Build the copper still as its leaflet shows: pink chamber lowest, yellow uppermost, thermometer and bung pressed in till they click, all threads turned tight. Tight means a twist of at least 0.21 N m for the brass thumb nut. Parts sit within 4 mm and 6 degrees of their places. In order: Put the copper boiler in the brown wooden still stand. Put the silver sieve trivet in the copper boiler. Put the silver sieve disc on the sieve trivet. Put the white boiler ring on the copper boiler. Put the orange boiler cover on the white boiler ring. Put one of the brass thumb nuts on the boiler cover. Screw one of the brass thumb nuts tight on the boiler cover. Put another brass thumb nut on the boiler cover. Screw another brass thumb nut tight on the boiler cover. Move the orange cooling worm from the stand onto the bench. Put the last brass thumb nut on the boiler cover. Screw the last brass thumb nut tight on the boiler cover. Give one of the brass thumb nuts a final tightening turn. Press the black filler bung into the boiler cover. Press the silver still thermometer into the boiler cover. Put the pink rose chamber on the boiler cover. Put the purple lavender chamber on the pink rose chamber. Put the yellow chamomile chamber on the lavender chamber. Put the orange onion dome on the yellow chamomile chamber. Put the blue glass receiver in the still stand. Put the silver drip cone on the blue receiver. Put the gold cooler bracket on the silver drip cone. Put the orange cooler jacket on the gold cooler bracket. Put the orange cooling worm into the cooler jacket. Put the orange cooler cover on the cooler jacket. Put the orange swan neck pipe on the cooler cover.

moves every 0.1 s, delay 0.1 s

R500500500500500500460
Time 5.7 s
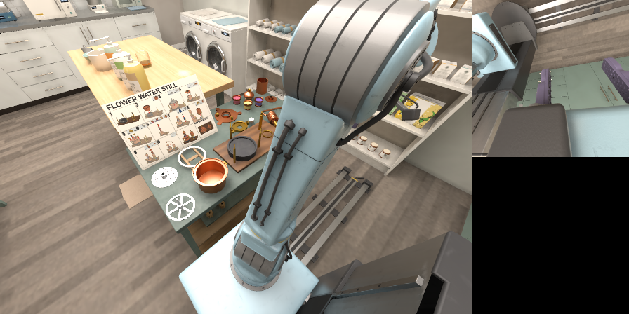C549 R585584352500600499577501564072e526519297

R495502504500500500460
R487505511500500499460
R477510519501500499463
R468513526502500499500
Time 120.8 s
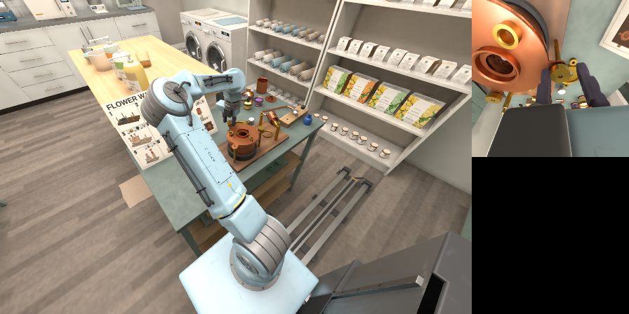C549 R496631413500600500413500549037e459560344

R501500507500448500500
R499500508500447500500
R498499507500447500500
R496499506500447500500
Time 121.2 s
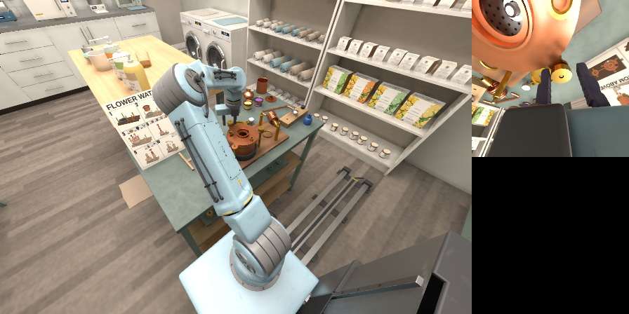C549 R497631416500600499404500473037e469552345

R495500505500446500500
R494500505500447500500
R493499503500448501500
R493500501500447501500
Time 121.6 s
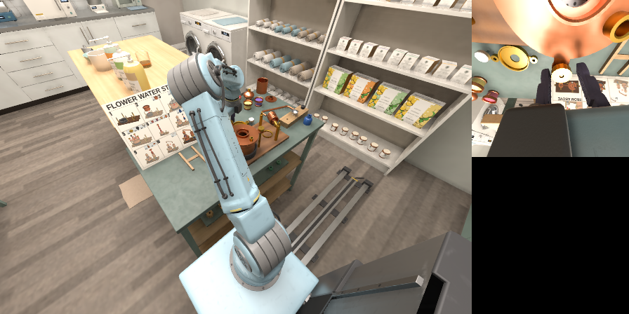C549 R495631419500600499454500411037e478548346

R493500500500447500500
R492500499500447500500
R493500497500447500500
R495500496500447500500
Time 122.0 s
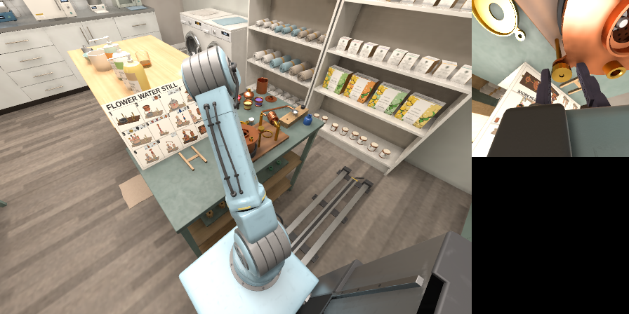C549 R491631419500600499533499406037e486544346

R495500495500447500500
R496500494501447500500
R497499492501447500500
R499499492500447500500
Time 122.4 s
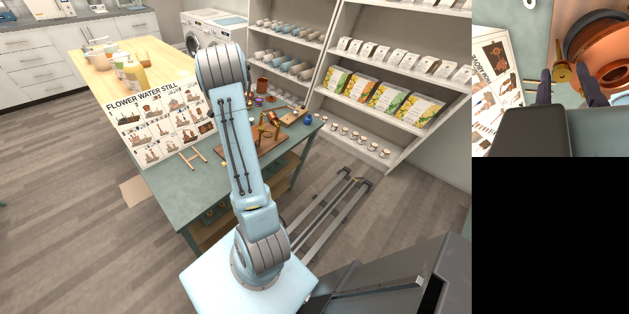C549 R489631417500600499591500459037e493541345

R501500493500447500500
R503500493500447500500
R503500493500446500500
R504500494500447500500
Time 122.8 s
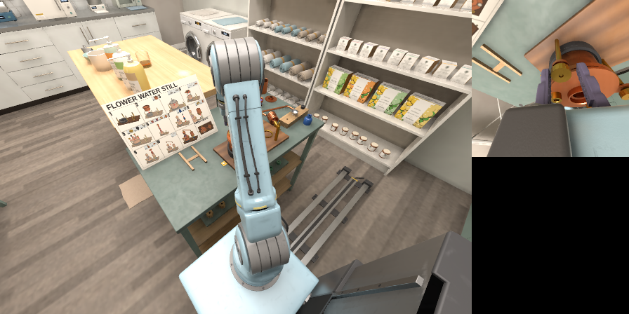C549 R490631413500600499592500539037e500539344

R506500496500447500500
R507500497500447500500
R507501498500446500500
R507500499500447500500
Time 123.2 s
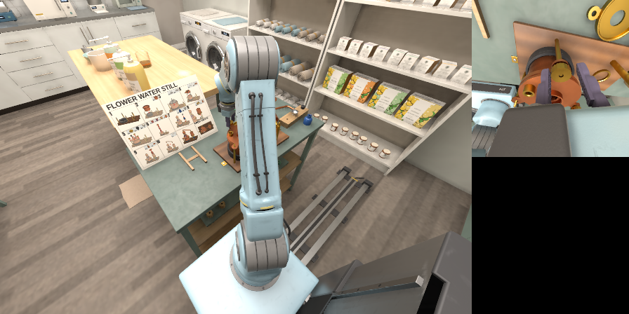C549 R492631411500600499535501594037e508538344

R508500501500447500500
R507500502500449501500
R505500503500459501500
R502500504500472500500
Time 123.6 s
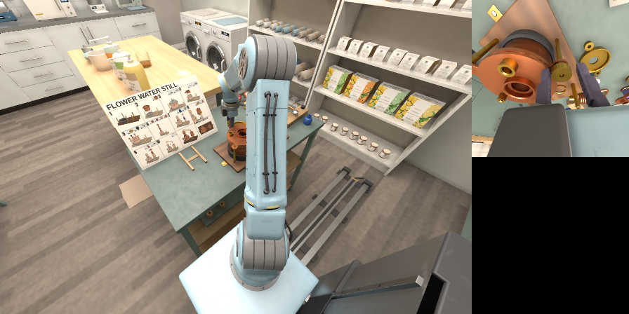C549 R495631412500600499457501590037e515538345

R500500503500486500500
R500500501500496500463
R500500500
hold
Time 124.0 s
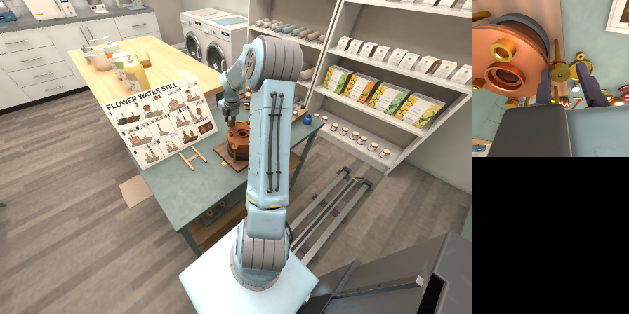C549 R495631413500600499434501575037e518539346

hold
hold
hold
hold
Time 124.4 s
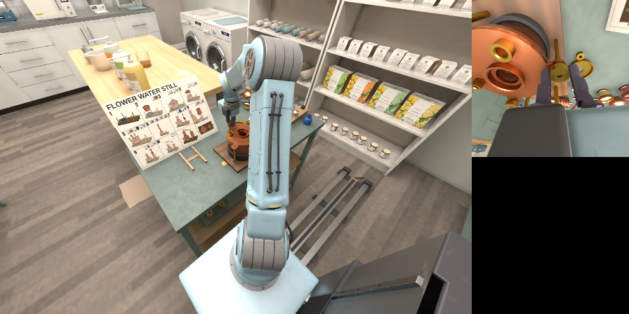C549 R495631413500600499435501576027e517539346

hold
R499500498500514500500
R497500497500529500500
R496500497500541500500
R494500498500550500500
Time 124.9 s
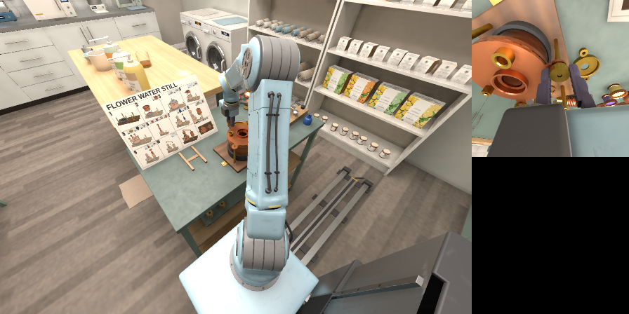C549 R495631412500600499452501588027e516539345

R494500499500554500500
R493500500500554500500
R494500502500555500500
R494500503500555500500
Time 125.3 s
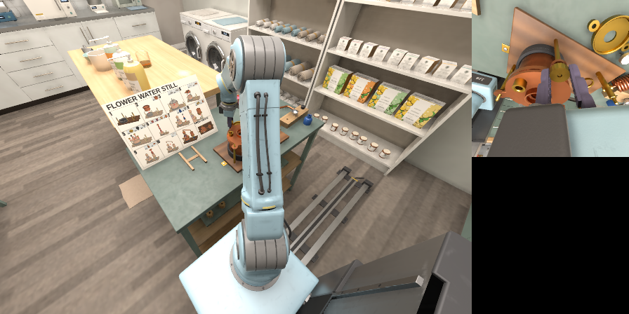C549 R492631412500600499529501596027e508538344

R495500504500555500500
R496500505500555500500
R497500506499556500500
R498500507499555500500
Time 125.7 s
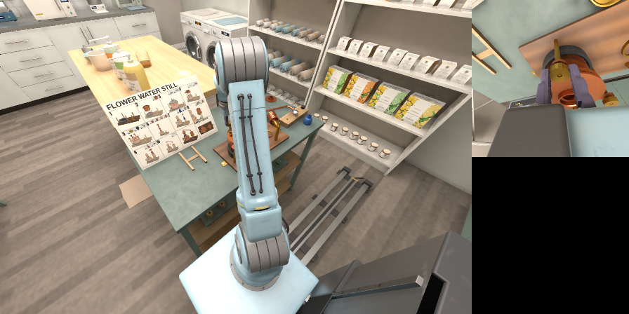C549 R490631413500600500591500542027e500539344

R500500507500555500500
R501500507500555500500
R503500506500554500500
R504500506500555500500
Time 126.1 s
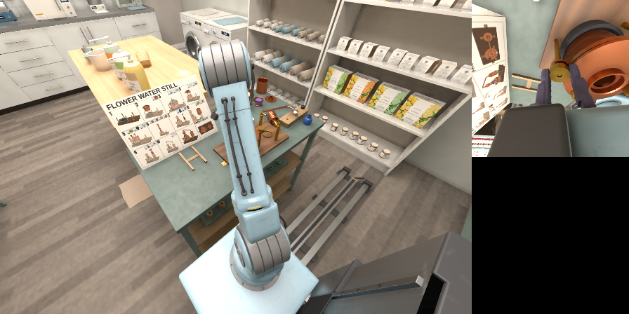C549 R490631416500600499592500460027e493541344

R505500505500555500500
R506500504500555500500
R507500502499555500500
R507501501499555500500
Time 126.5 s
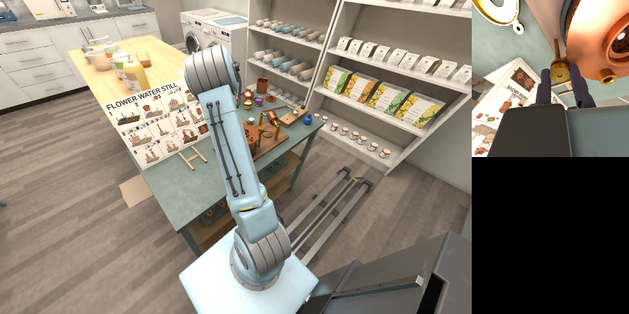C549 R492631418500600500531500405027e486544345

R507501500499555500500
R507501498499554500500
R505500498500546500500
R504500497500537500500
